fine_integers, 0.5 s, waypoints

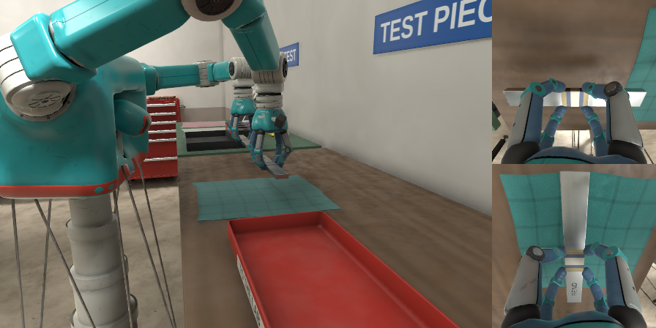R 454 -84 83, -1 0 -100, -79 62 0, 37, tips 0 -24 122, 26 0 122, 0 26 122, -25 0 122. L 415 207 94, 0 0 -100, 78 -62 0, 37, tips 0 25 122, 26 0 122, 0 -25 122, -26 0 122. Base. Camera 346 -861 267, 6 97 -23, 100 -7 -3
45399,-8429,8262,13712,-28202,1,3680,0,-2389,12190,2639,0,12246,0,2630,12231,-2480,0,12213,41495,20735,9400,28246,13680,0,3691,0,2489,12209,2571,0,12213,0,-2542,12220,-2561,0,12215,0,0,0

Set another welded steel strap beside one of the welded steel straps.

45316,-6804,2966,13829,-28129,-11,2185,100,218,10594,-1356,100,9548,400,-1367,9432,970,200,10013,41562,20814,9526,28243,13679,0,2228,0,-111,10709,-1125,0,9711,0,1155,9717,1138,0,9715,76,-5,8
